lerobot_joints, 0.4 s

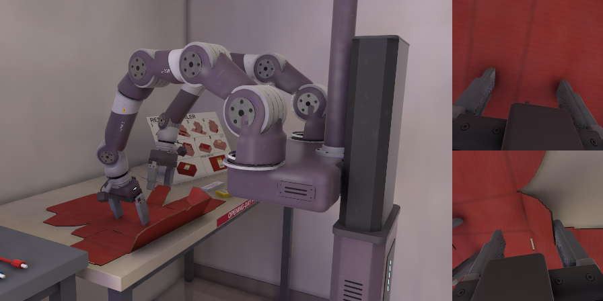R joints -5 54 20 67 23 39 -12, 546 -94 62, 1 25 -97, -4 -97 -25, 73. L joints -4 54 26 71 38 33 -119, 509 81 19, 0 -34 -94, -100 -1 0, 94. Torso joints 723. Base. Camera -293 926 435, 49 -85 -18, -87 -50 2
{"right_j1.pos": -4.6, "right_j2.pos": 54.1, "right_j3.pos": 20.2, "right_j4.pos": 67.4, "right_j5.pos": 23.4, "right_j6.pos": 38.8, "right_j7.pos": -11.5, "right_grip.pos": 78, "left_j1.pos": -4.2, "left_j2.pos": 54.4, "left_j3.pos": 26.0, "left_j4.pos": 71.2, "left_j5.pos": 38.3, "left_j6.pos": 32.7, "left_j7.pos": -118.7, "left_grip.pos": 100, "t1.pos": 723.0, "forward.pos": 0.0, "left.pos": 0.0, "turn_left.pos": 0.0}

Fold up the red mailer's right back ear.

{"right_j1.pos": -8.8, "right_j2.pos": 54.6, "right_j3.pos": 18.5, "right_j4.pos": 66.3, "right_j5.pos": 20.6, "right_j6.pos": 40.3, "right_j7.pos": -5.1, "right_grip.pos": 45, "left_j1.pos": -4.3, "left_j2.pos": 56.2, "left_j3.pos": 26.2, "left_j4.pos": 69.8, "left_j5.pos": 38.8, "left_j6.pos": 32.8, "left_j7.pos": -119.7, "left_grip.pos": 100, "t1.pos": 721.9, "forward.pos": 0.0, "left.pos": 0.1, "turn_left.pos": 0.0}
